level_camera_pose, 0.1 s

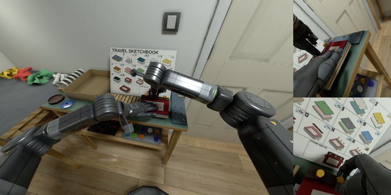R 47 379 422, -5 100 1, 41 1 91, 12, tips 14 34 124, 23 62 125, 6 60 125, -10 40 59, -21 39 53. L -30 426 285, 9 99 8, -77 12 -62, 30, tips 56 -104 75, 27 -143 96, 4 -154 102, -18 -145 98, -40 -123 85. Base. Head 4 33. Camera 1257, -1 68 73, 100 1 0
R512595355495600501541501591012t500500500i500500500m500500500r500500500l500500500 L493606321509599508423512438030t500500500i500500500m500500500r500500500l500500500 B500500500 E500500

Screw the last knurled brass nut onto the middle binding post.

R512595356496600500570503572012t501499500i500502500m500501500r500500501l501500501 L492609321504600503422505437015m501522518r500501501l500501501
